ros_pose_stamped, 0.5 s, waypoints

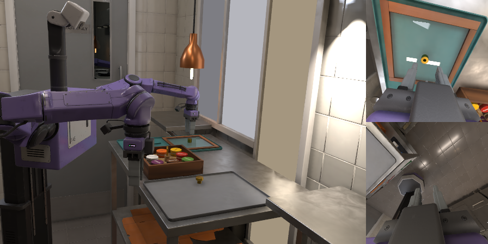R 453 -353 197, 0 0 -100, 6 -100 0, 32. L 475 655 82, -1 -1 -100, 50 -86 1, 48. Base. Camera 695 -1203 561, -13 97 -22, 99 15 4
right_pose: {position: {x: 0.4533, y: -0.3532, z: 0.1970}, orientation: {x: 1.000, y: 0.031, z: 0.001, w: 0.002}}
right_gripper: {position: 0.0321}
left_pose: {position: {x: 0.4754, y: 0.6551, z: 0.0823}, orientation: {x: 0.965, y: 0.261, z: -0.007, w: 0.006}}
left_gripper: {position: 0.0481}
base: {forward: 0.0000, left: 0.0000, turn_left: 0.000}

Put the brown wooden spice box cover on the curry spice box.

right_pose: {position: {x: 0.4534, y: -0.3537, z: 0.1966}, orientation: {x: 1.000, y: 0.031, z: 0.000, w: 0.002}}
left_pose: {position: {x: 0.4757, y: 0.6645, z: 0.0280}, orientation: {x: 0.964, y: 0.266, z: -0.002, w: 0.000}}
base: {forward: 0.0001, left: 0.0000, turn_left: 0.000}
